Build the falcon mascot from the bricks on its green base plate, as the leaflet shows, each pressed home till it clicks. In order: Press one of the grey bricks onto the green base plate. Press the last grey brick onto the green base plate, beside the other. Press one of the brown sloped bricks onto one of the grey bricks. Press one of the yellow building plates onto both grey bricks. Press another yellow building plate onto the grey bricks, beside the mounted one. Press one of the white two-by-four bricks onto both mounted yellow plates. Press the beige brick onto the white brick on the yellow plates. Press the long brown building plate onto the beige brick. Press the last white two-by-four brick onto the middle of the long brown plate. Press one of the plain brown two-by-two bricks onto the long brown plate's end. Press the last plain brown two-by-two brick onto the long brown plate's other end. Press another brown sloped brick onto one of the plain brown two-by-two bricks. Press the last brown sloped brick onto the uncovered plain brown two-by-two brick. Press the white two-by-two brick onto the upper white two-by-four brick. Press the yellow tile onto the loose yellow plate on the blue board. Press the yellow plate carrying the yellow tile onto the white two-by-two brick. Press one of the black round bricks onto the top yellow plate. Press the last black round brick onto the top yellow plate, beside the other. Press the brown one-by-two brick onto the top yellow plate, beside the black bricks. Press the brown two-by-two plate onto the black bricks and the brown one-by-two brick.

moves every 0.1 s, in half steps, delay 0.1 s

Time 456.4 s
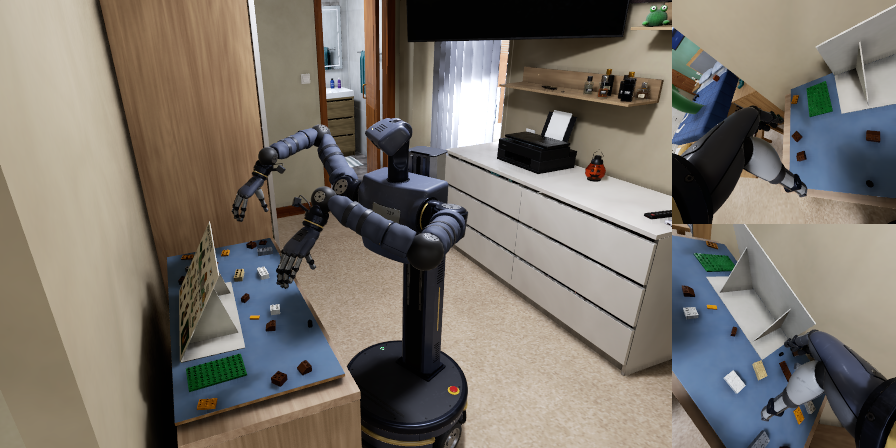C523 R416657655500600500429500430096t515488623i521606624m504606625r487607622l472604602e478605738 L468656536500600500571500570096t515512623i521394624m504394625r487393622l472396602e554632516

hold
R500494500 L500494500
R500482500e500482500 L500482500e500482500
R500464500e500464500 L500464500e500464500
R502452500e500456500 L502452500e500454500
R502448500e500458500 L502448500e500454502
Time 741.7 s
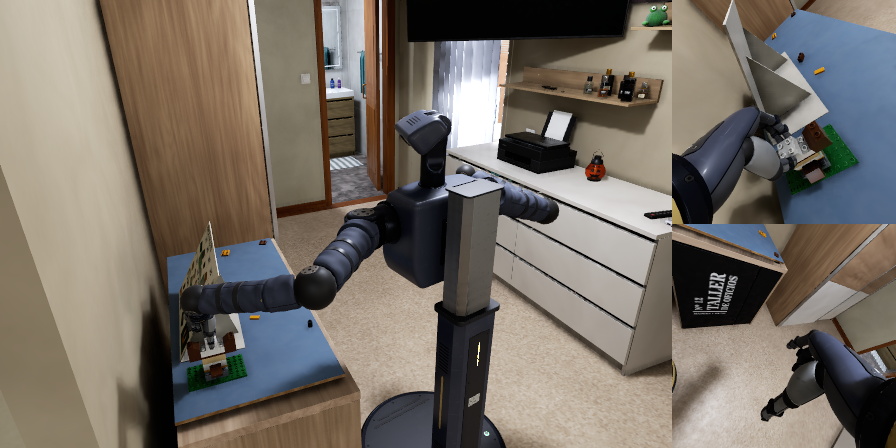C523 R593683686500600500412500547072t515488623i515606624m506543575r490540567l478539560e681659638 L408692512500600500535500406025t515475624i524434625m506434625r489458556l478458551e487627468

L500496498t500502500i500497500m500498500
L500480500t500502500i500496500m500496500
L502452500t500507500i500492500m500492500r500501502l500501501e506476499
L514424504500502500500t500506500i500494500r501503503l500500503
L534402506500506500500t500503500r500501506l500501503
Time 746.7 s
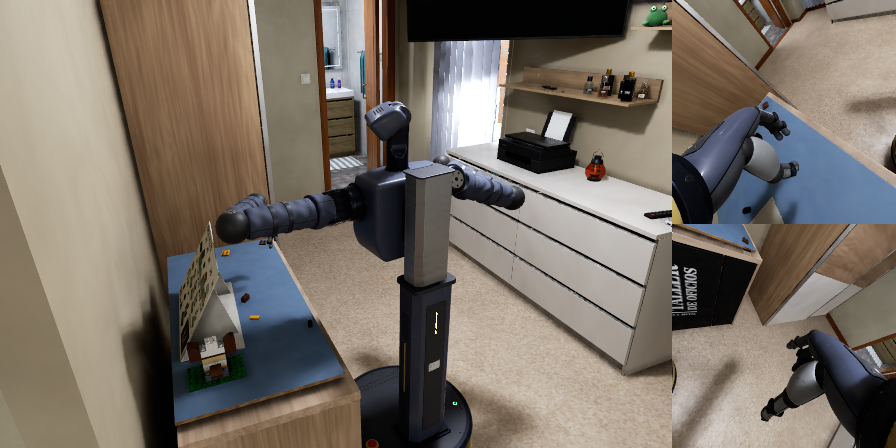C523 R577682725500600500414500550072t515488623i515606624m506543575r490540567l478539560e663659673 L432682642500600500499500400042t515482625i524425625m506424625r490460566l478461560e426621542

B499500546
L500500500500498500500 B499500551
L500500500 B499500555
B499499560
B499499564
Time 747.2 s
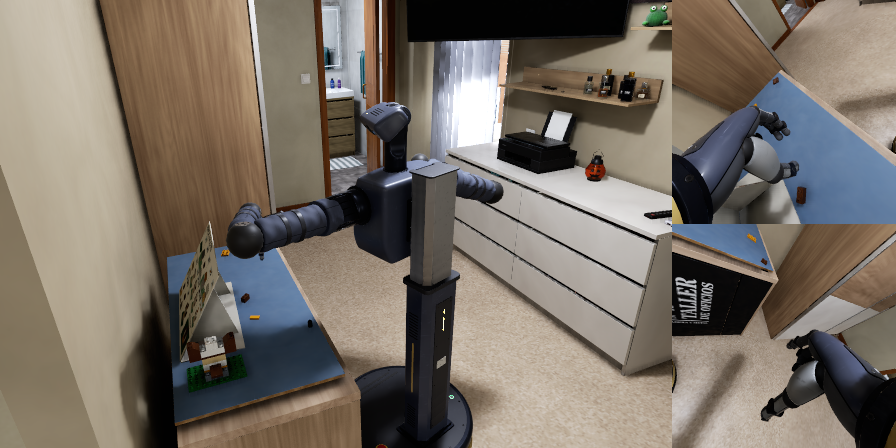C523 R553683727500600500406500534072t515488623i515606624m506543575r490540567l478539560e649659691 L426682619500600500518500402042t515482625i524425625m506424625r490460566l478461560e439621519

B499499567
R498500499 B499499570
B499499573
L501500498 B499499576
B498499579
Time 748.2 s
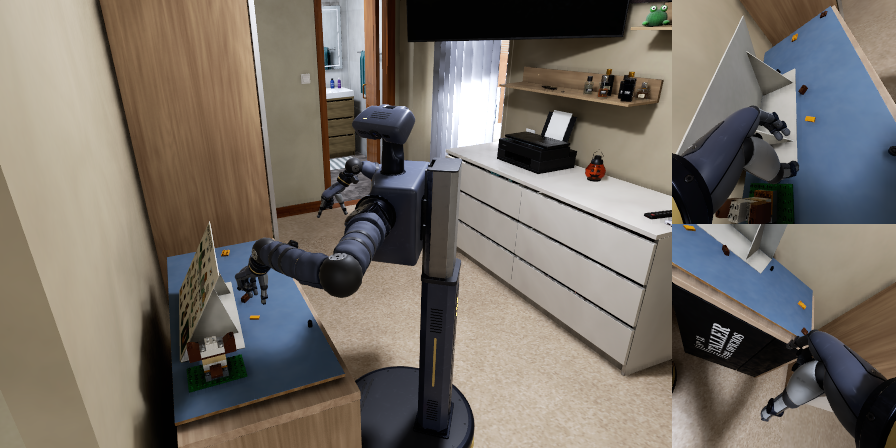C523 R484683706500600500403500477072t515488623i515606624m506543575r490540567l478539560e586658728 L437682546500600500569500427042t515482625i524425625m506424625r490460566l478461560e501621470

B499499587
B499499587
B499499586
B499499586
B499499585
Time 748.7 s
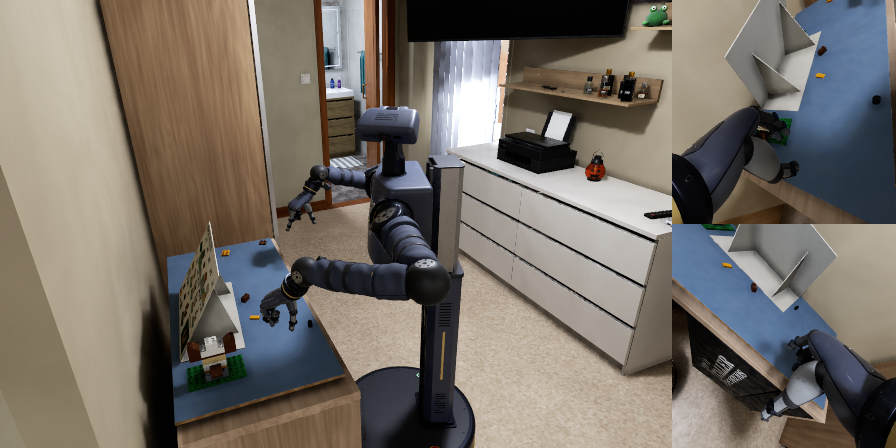C523 R454683678500600500415500447072t515488623i515606624m506543575r490540567l478539560e543658731 L461682511500600500588500453042t515482625i524425625m506424625r490460566l478461560e546621460

B499499584
B499499582
B500499580
B500499577
B499499575
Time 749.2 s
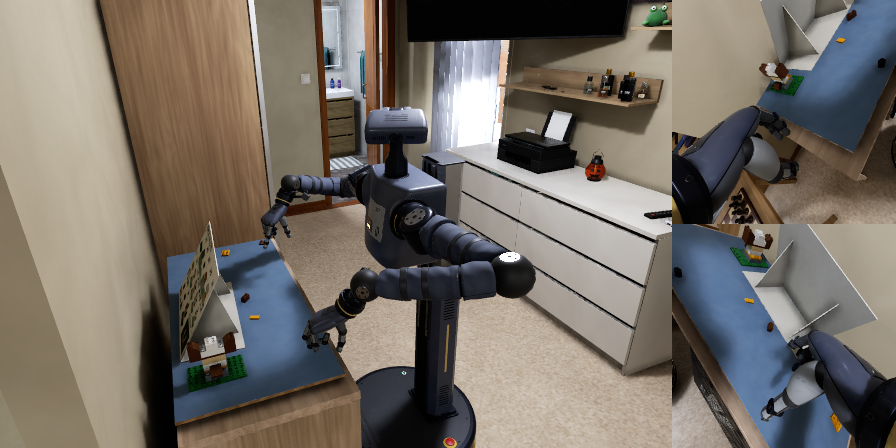C523 R436682643500600500436500424072t515488623i515606624m506543575r490540567l478539560e503658721 L493682487500600500598500483042t515482625i524425625m506424625r490460566l478461560e590621464

B499499572
B500499568
B500499565
B500499562
B500499557
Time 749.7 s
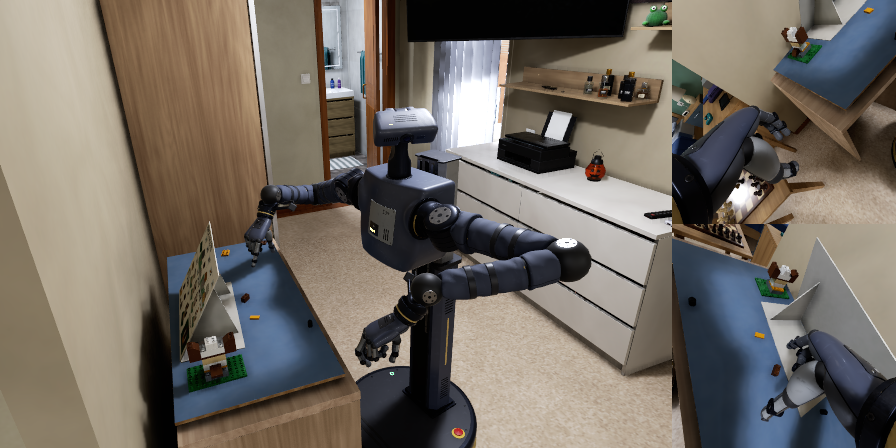C523 R429683611500600500458500409072t515488623i515606624m506543575r490540567l478539560e473658703 L525682475500600500600500509042t515482625i524425625m506424625r490460566l478461560e625621478

B500499553
R501500502 B499499549
L498500501 B500499544
B500499538
B500499533
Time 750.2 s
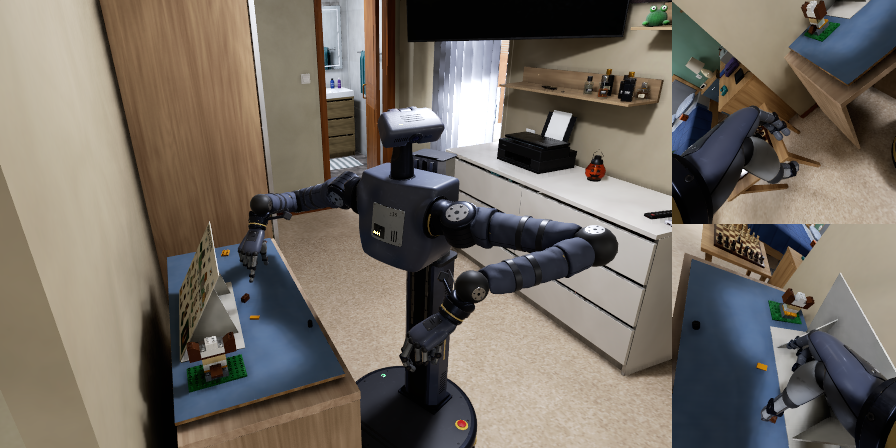C523 R429682588500600500475500403072t515488623i515606624m506543575r490540567l478539560e455659686 L548682471500600500596500527042t515482625i524425625m506424625r490460566l478461560e647621494

B500499529
B500499523
B500499518
R499500502 L498500499 B500499512
B501499507
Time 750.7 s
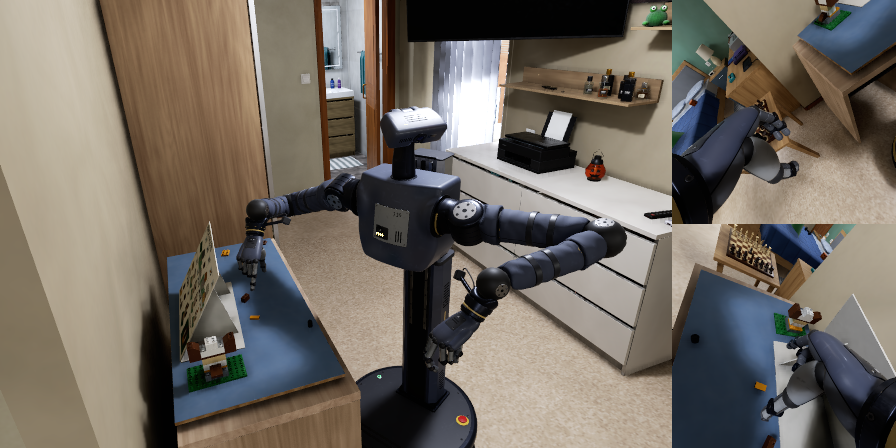C523 R431682577500600500484500401072t515488623i515606624m506543575r490540567l478539560e447659675 L560682471500600500593500536042t515482625i524425625m506424625r490460566l478461560e657621504

R499500502
hold
hold
hold
B500500500 E496500
E483501
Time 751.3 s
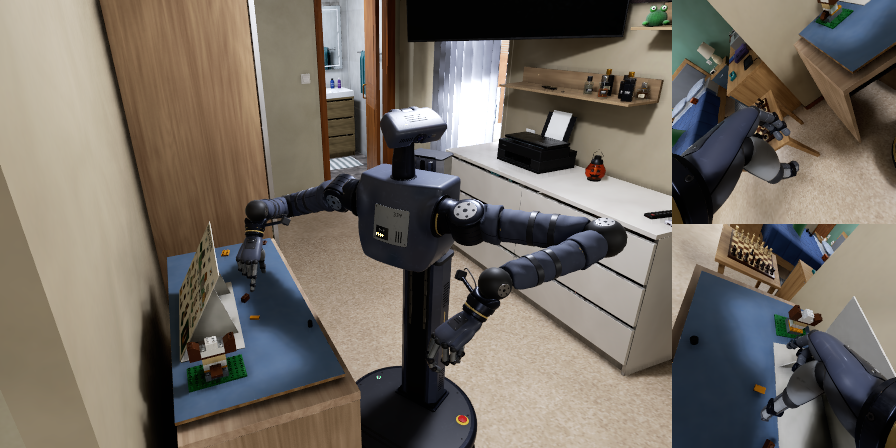C523 R431682576500600500485500401072t515488623i515606624m506543575r490540567l478539560e447659674 L561682471500600500593500536042t515482625i524425625m506424625r490460566l478461560e658621505

E461502
E434503
E407504
E383505
E362507
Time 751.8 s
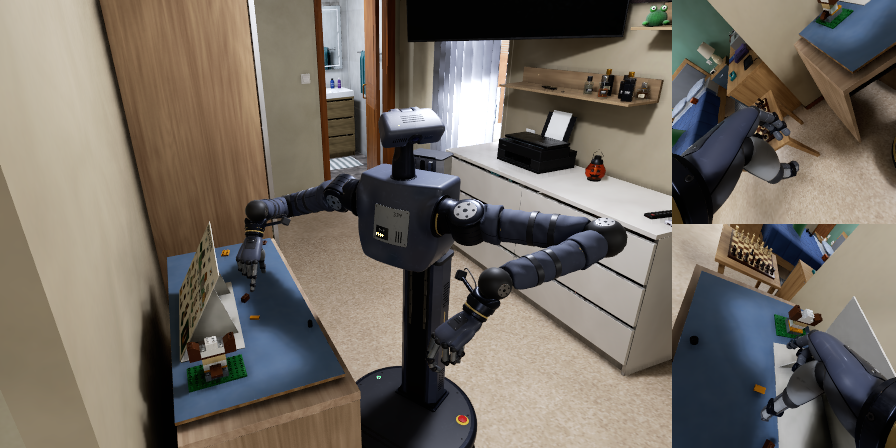C523 R431682576500600500485500401072t515488623i515606624m506543575r490540567l478539560e447659674 L561682471500600500593500537042t515482625i524425625m506424625r490460566l478461560e658621505

E345508
E333508
E325508
E323508
E326508
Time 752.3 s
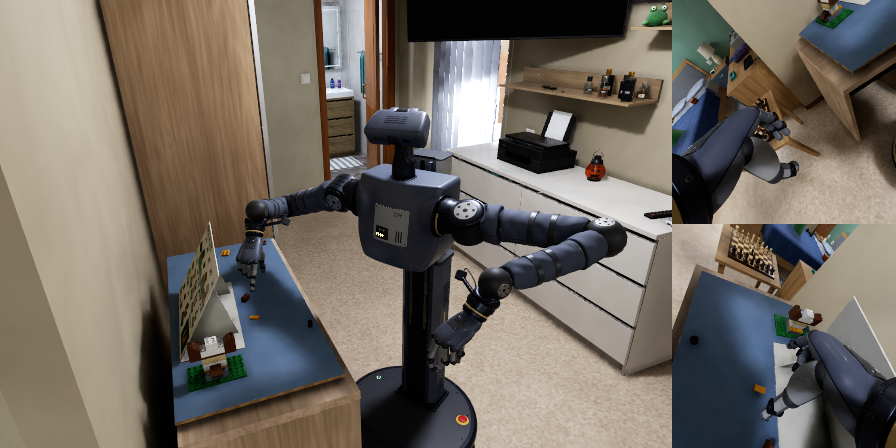C523 R431682576500600500485500401072t515488623i515606624m506543575r490540567l478539560e447659674 L561682471500600500593500536042t515482625i524425625m506424625r490460566l478461560e658621505

E335508
E348508
E366507
E388506
E413504
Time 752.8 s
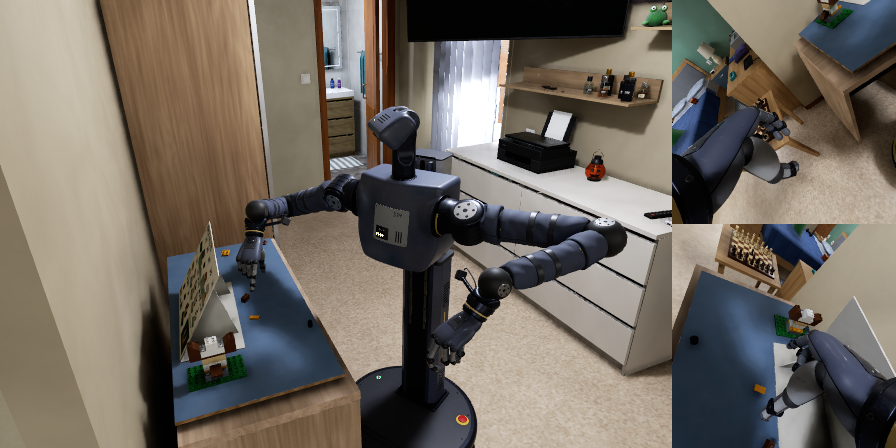C523 R431682576500600500485500401072t515488623i515606624m506543575r490540567l478539560e447659674 L561682471500600500593500536042t515482625i524425625m506424625r490460566l478461560e658621505

E441503
hold
hold
hold
hold
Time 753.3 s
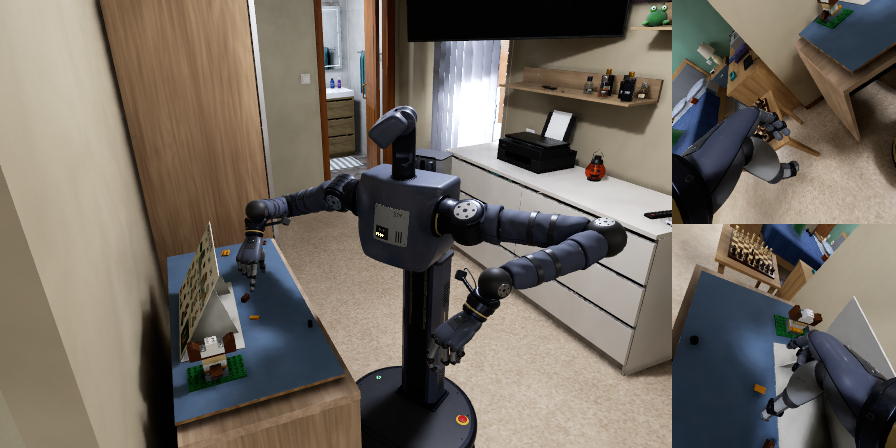C523 R431682576500600500485500401072t515488623i515606624m506543575r490540567l478539560e447659674 L561682471500600500593500536042t515482625i524425625m506424625r490460566l478461560e658621505

hold
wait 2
R498468500500516500500t500506502i500494502
R494442501500534500500t500512502i500489502
R481454507500552500500t500511501i500488501
R467490510500568500500t500510499i500489497
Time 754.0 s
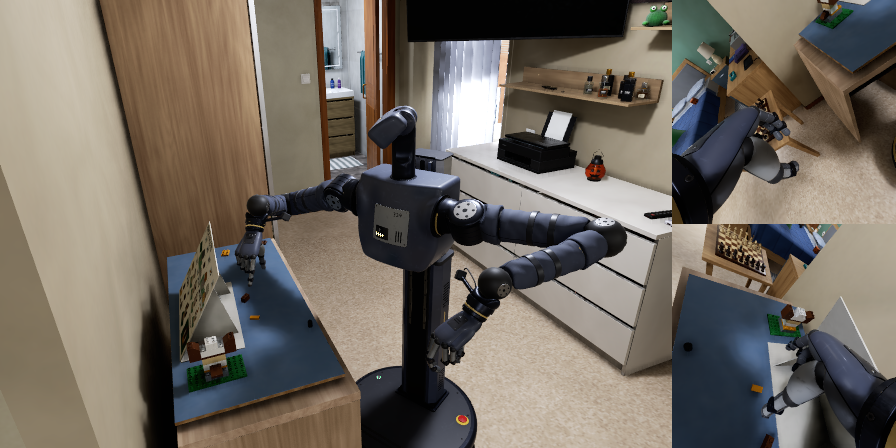C523 R430676576500600499473500404063t515493625i515599626m506543575r490540567l478539560e445657673 L561682471500600500593500536042t515482625i524425625m506424625r490460566l478461560e658621505

R469538510500578500500t500508495i500490491
R481574505502580500500t500510489i501487482
R490584502502574500500t501512483i501489485
R494580501500568502500t501510487i501491492e488530468
R497582503500568502500t500507492i500497498e497570453
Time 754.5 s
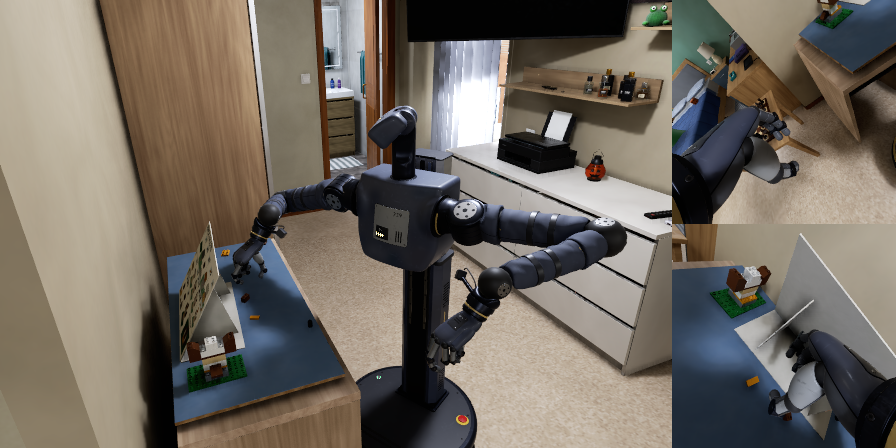C523 R424687578501600500419501442034t516512614i516577609m506543575r490540566l478539560e442653672 L561682471500600500593500536042t515482625i524425625m506424625r490460566l478461560e658621505

R498588500500570500500i500497500e508592442
R498590500500564500500i500499500e521594443
R501584498500552500500t500503499i500497499m500500499r500501499l501500499e527584452
R502572500500536502500t500502500i500499500l501500500e527560469
R502558500500520502500t500502500i500497499r500500499l500500499e521536485
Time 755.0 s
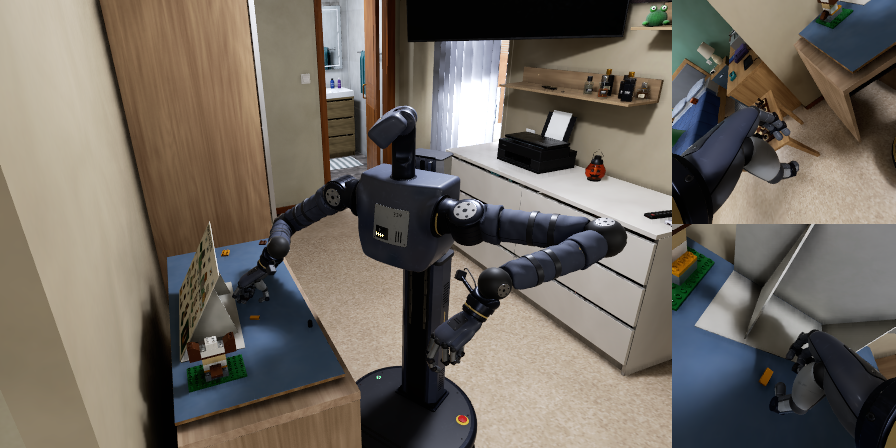C523 R423710578500600500400500497024t516519606i517573607m506543574r490540566l478539560e445675659 L561682471500600500593500536042t515482625i524425625m506424625r490460566l478461560e658621505

R500538502500508500500i500501501r500500501l500501500
R500516502m500500501l501500500
R500504500l501500500
Ri500501500
hold
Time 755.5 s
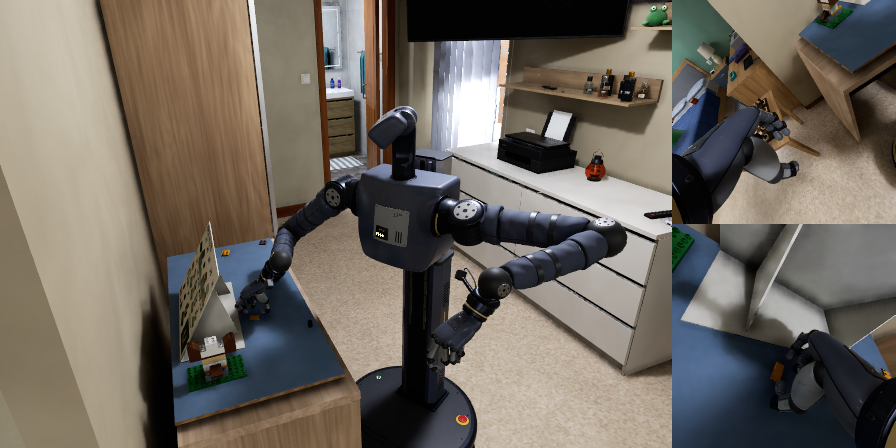C523 R423718578500600500400500506022t516521606i517572608m506543574r490540567l479539560e448680657 L561682471500600500593500536042t515482625i524425625m506424625r490460566l478461560e658621505

R500506500
R500518500500496500500
R502524500
R502518500
R500510500500498500500
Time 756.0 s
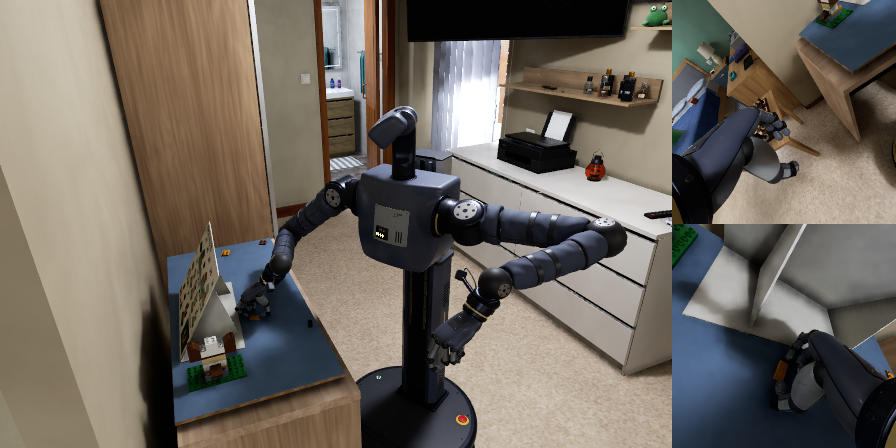C523 R423721578500600500400500504022t516521606i517573608m506543575r490540567l479539559e449680658 L561682471500600500593500536042t515482625i524425625m506424625r490460566l478461560e658621505

hold
hold
Rt501504500i500496500
Rt501505500i500495500
hold
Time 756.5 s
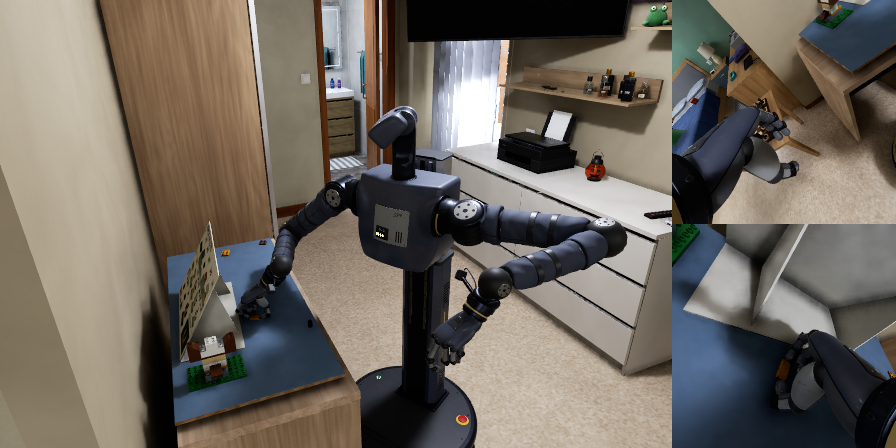C523 R423723578500600500400500504019t517523606i517571607m506543575r490540567l479539559e449680658 L561682471500600500593500536042t515482625i524425625m506424625r490460566l478461560e658621505

Ri500496500
Rt500501499i501496499m500500499r500500499
Rt501510496i502489495m500500497r500500497l500500498
Rt502518493i504483491
Rt502520492i504481490m500500497r500500497l500500497
R500496500t502522490i503479489m500500497r500500497
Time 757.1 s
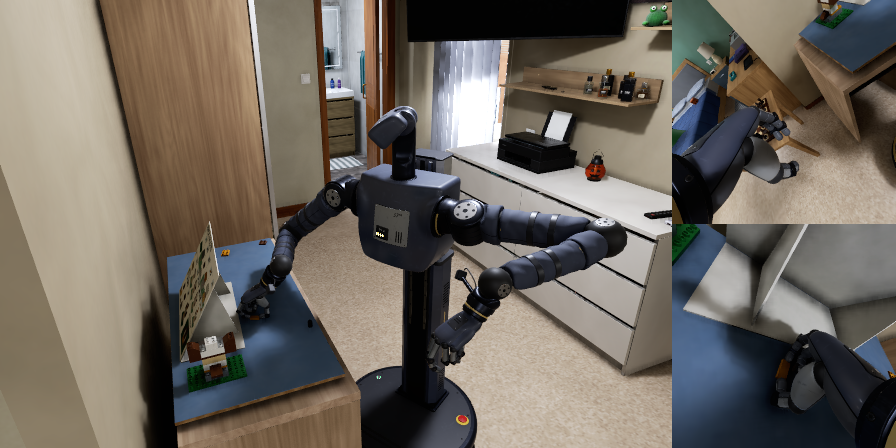C523 R423723578500600500400500504015t517525606i518568607m506543572r490540564l479539558e449680658 L561682471500600500593500536042t515482625i524425625m506424625r490460566l478461560e658621505

R500472510t502523490m500500497r500500497l501501498
R499450523m500500497r500500497l501501498
R496454542t503523489m500500497r500500497l500501498
R494472557
R492482566i501479488m500500497r500501497l500500498e490408568
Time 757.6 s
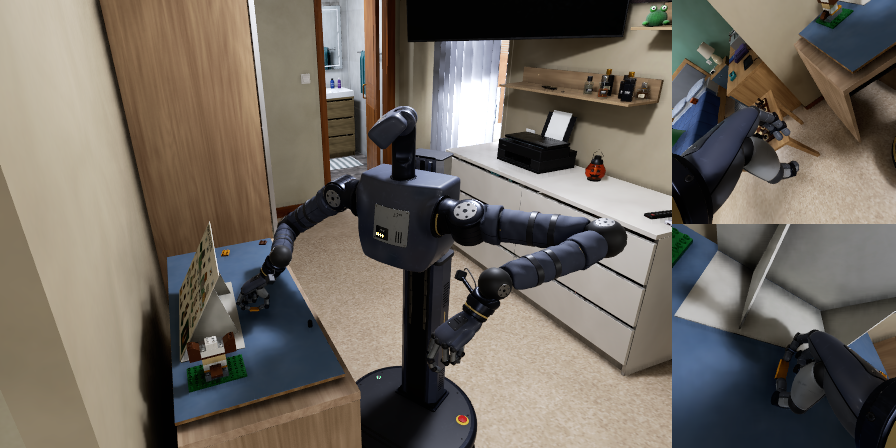C523 R423715583500600500400500504015t517526607i520567608m506543567r490540560l479540554e448674663 L561682471500600500593500536042t515482625i524425625m506424625r490460566l478461560e658621505

R491484564500498500500e498404566
R489488563m500501497l500501498e530444563
R485492565500498498500e571498561
R482492570502498500500t503523488r499501499l500501499e594532555
R479492573e604542546
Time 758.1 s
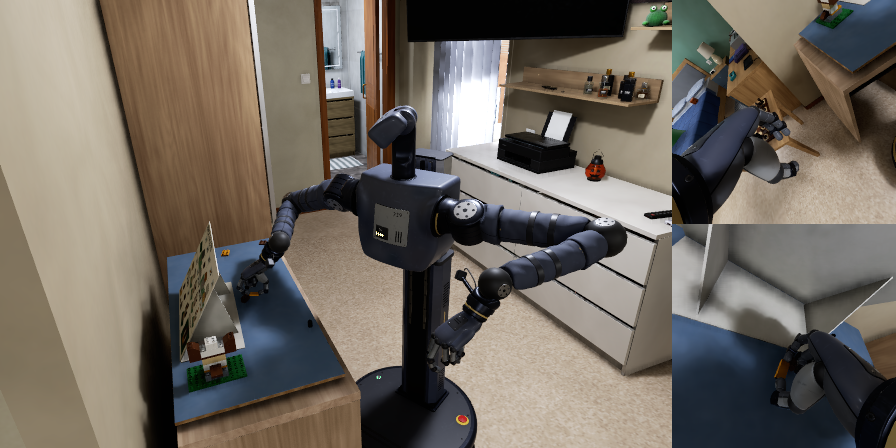C523 R420711600501600499400501502015t518525607i519567608m506544563r490541557l478541552e454659681 L561682471500600500593500536042t515482625i524425625m506424625r490460566l478461560e658621505

R471494592500498502500e618532545
R459494619500496500500m500501499r500502499e641540535
R452492638500496502500e639554511
R449494642500496502500e609552492
R444498640502496501500e566536486
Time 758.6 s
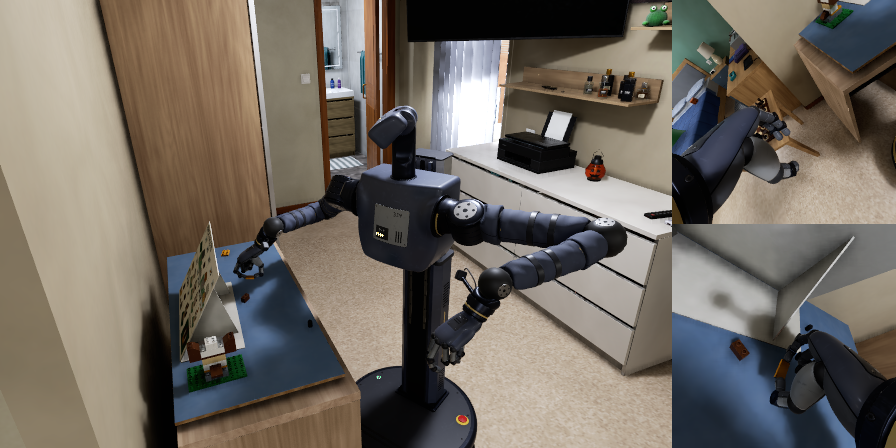C523 R411709628501600499400501499016t518525607i519567608m506545562r490543556l478542551e487670690 L561682471500600500593500536042t515482625i524425625m506424625r490460566l478461560e658621505

R441500636502494501500e531514492
R436500633e505508495
R434502634500496502500e484504496
R431502630500494500500e466490504
R429504629e451476510
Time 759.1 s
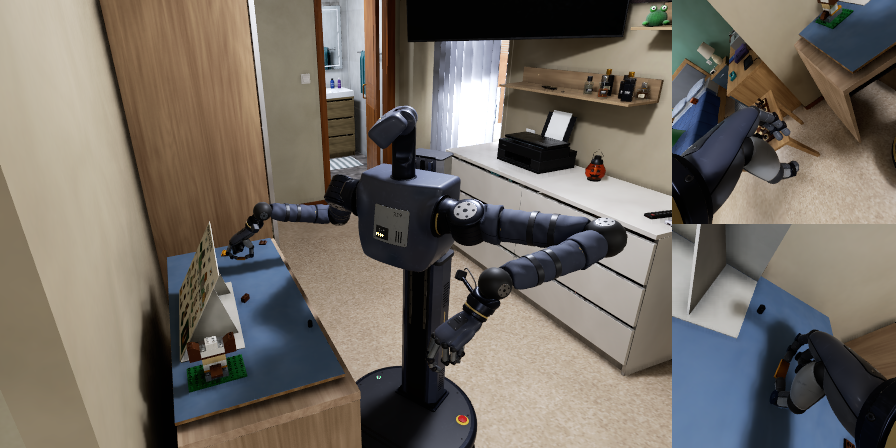C523 R395709665500600499400500495016t518525607i519567608m506545562r490543556l478542551e495675688 L561682471500600500593500536042t515482625i524425625m506424625r490460566l478461560e658621505

R425506622502496501500
R423510614
R427514598502498501500
R435518578502498501500
R452526549
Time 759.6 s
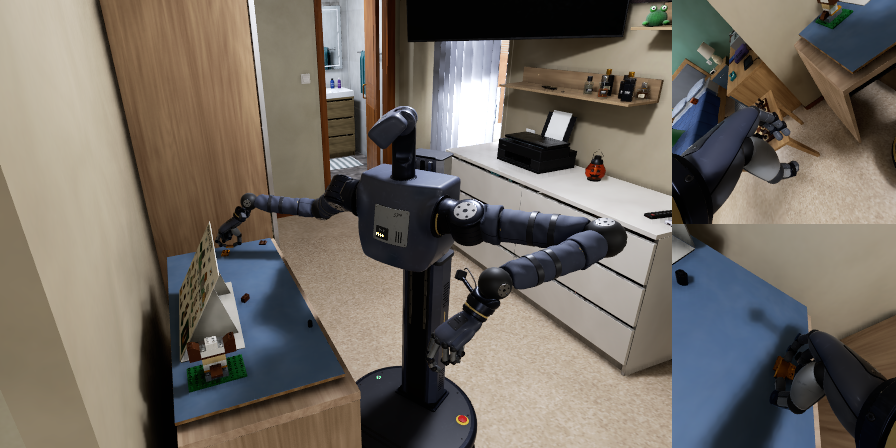C523 R376712697500600499400500492016t518525607i519567608m506545562r490543556l478542551e477668689 L561682471500600500593500536042t515482625i524425625m506424625r490460566l478461560e658621505

R474534521
R491528504
R498512500
hold
hold
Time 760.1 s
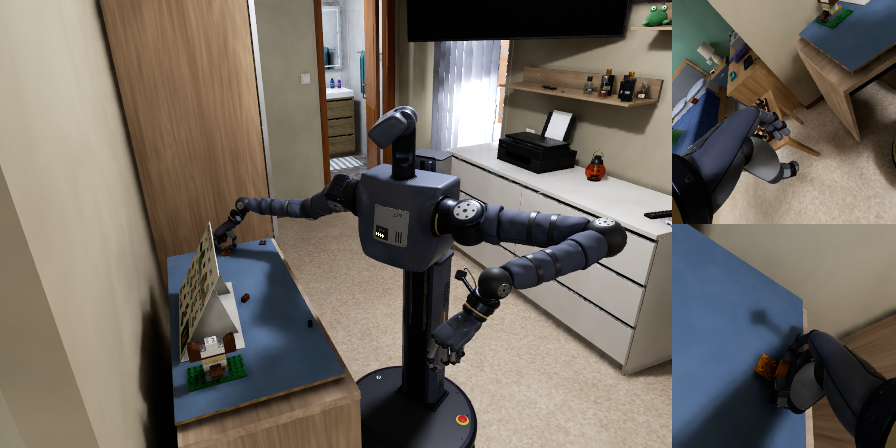C523 R369718704500600500400500491016t518525607i519567608m506545562r490543556l478542551e468667686 L561682471500600500593500536042t515482625i524425625m506424625r490460566l478461560e658621505

R500502502500494500500
R501504506500490500500
hold
R500502500
R500504500
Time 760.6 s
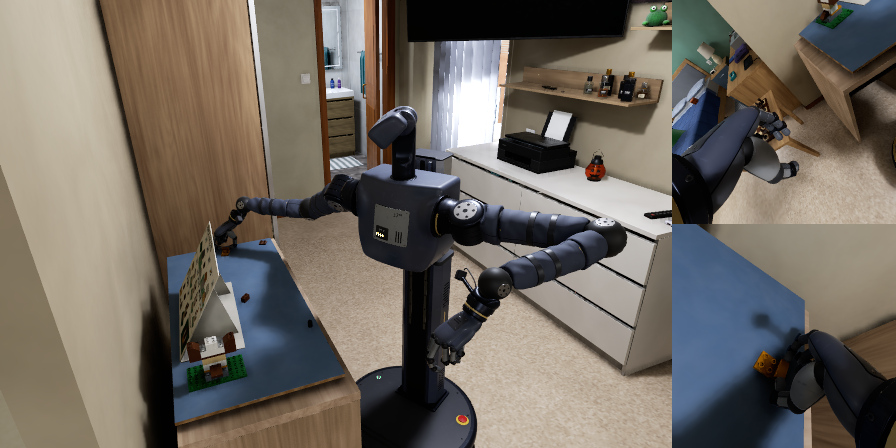C523 R369718704500600500401500487016t519525607i519567608m506545562r490543556l478542551e468667685 L561682471500600500593500536042t515482625i524425625m506424625r490460566l478461560e658621505

R500506500
R500506500
R500508500
R500510500
R500514500
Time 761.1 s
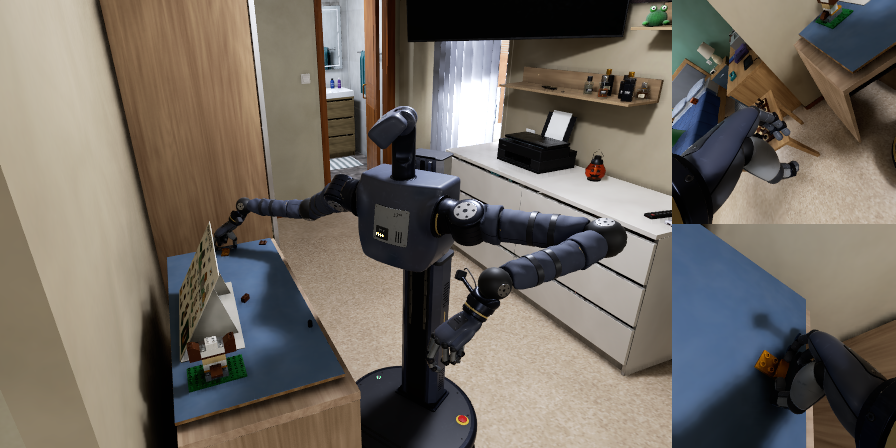C523 R369720704500600500401500487016t519525607i519567608m506545562r490543556l478542551e467667685 L561682471500600500593500536042t515482625i524425625m506424625r490460566l478461560e658621505

R500520500
R500522500
R500522500
hold
R500516502
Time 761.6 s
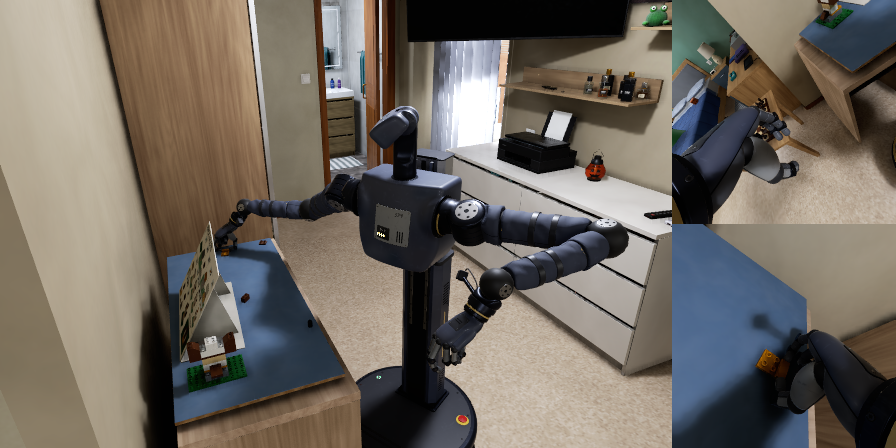C523 R369721704499600500401499487016t518526606i519568608m506545562r490543556l478542551e467668684 L561682471500600500593500536042t515482625i524425625m506424625r490460566l478461560e658621505

R500510502
R500508500
R500506500
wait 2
R500504500t501512495i501488495
R500502500t500500499i500499500
R500498500t500498500i500501500
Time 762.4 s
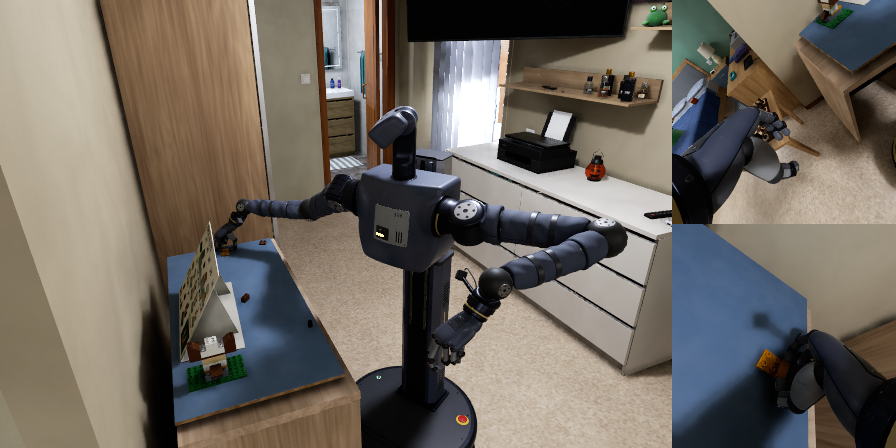C523 R369721704500600500401500487016t518526607i519567608m506545562r490543556l478542551e467668684 L561682471500600500593500536042t515482625i524425625m506424625r490460566l478461560e658621505

R502490500t500497500i500503500
R502462500t500497500i500503500
R501440494500502500500t499498500i499503500m500499502r500499502l500499501
R502454475500504500500m500498507r500498504l501498503
R504484460500506500500t499500500i499501500m500498507r500496505l501498505
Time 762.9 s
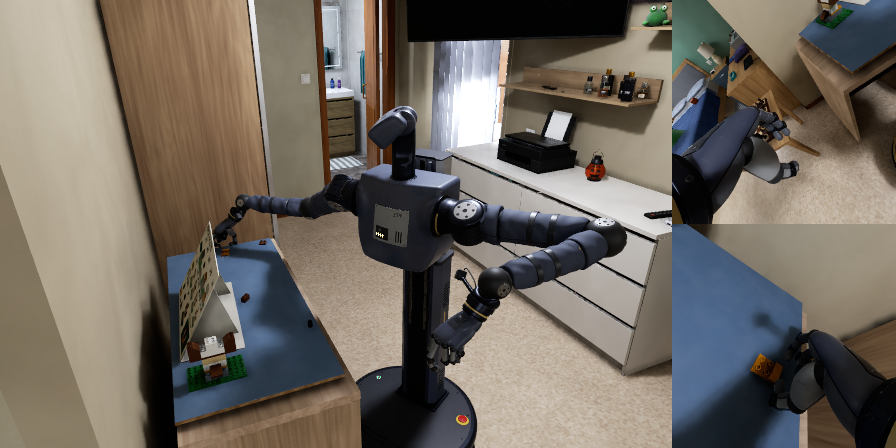C523 R369714704500600500401500488021t518522606i518571608m506545563r490543556l478541551e469666686 L561682471500600500593500537042t515482625i524425625m506424625r490460566l478461560e658621505

R503518468m500499507r500499506l500500504e513508501
R501536487i499500500m500500505r500500504l500500502
R500530500t499500500m500501504r500501503l500500502
R500512500r500500502
Rr500500502l500500502
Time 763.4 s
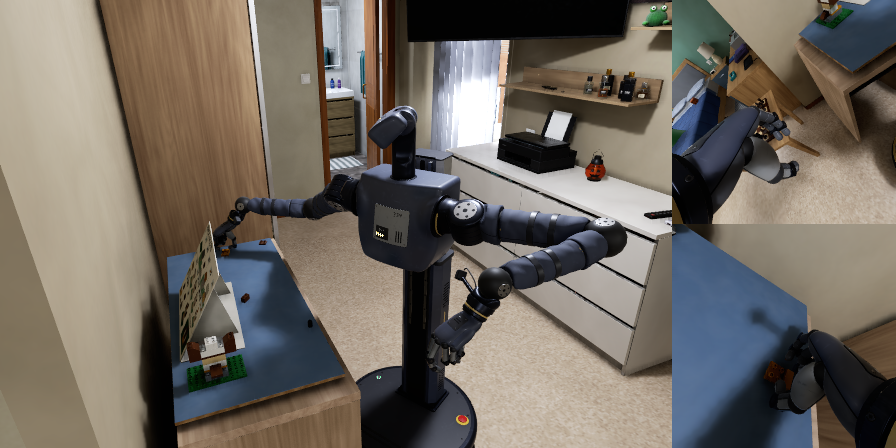C523 R370717698500600500400500490021t517522606i517572608m506543573r490541563l478540557e471668686 L561682471500600500593500536042t515482625i524425625m506424625r490460566l478461560e658621505

Rm500500501
R500502500t501504500i501495500r500500501l501499502
R502514500t501505500
R502524500
R502522500i500498500
